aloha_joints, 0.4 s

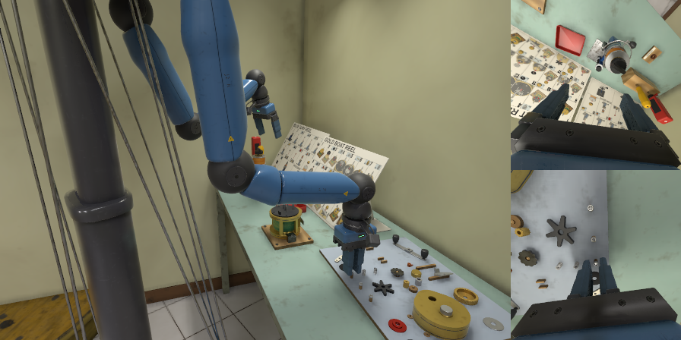R joints 22 -3 85 0 -82 -91, 383 -335 40, -1 0 -100, -94 35 1, 17. L joints 0 17 106 0 -106 0, 575 216 303, 29 0 -96, 0 100 0, 94. Torso joints 845. Base. Camera -227 -725 527, 58 76 -30, 79 -62 -3
[0.002, 0.302, 1.847, 0.003, -1.851, 0.000, 1.00, 0.376, -0.052, 1.480, 0.002, -1.434, -1.594, 0.18, 0.845, 0.000, 0.000, 0.000]

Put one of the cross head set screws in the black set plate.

[0.002, 0.302, 1.847, 0.002, -1.851, 0.000, 1.00, 0.376, -0.047, 1.450, 0.002, -1.408, -1.593, 0.18, 0.845, 0.000, 0.000, 0.000]
